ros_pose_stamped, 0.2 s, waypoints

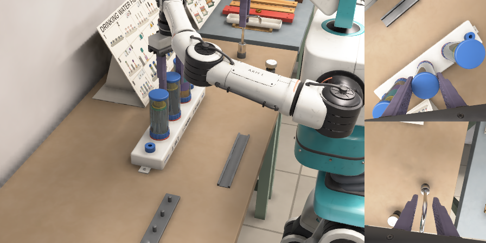R 430 -577 1007, 0 0 -100, 0 -100 0, 36. L 523 -45 1016, 0 0 -100, 47 88 0, 56. Base. Camera 51 1238 1807, 27 -78 -56, -95 -32 0
right_pose: {position: {x: 0.4303, y: -0.5772, z: 1.0072}, orientation: {x: -1.000, y: -0.001, z: 0.002, w: 0.001}}
right_gripper: {position: 0.0358}
left_pose: {position: {x: 0.5230, y: -0.0452, z: 1.0159}, orientation: {x: -0.241, y: -0.971, z: 0.001, w: 0.002}}
left_gripper: {position: 0.0555}
base: {forward: 0.0000, left: 0.0000, turn_left: 0.000}

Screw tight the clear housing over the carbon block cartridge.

right_pose: {position: {x: 0.4301, y: -0.5772, z: 0.9799}, orientation: {x: -1.000, y: -0.005, z: 0.000, w: -0.002}}
left_pose: {position: {x: 0.5252, y: -0.0459, z: 1.0159}, orientation: {x: -0.249, y: -0.968, z: 0.002, w: 0.001}}
left_gripper: {position: 0.0455}
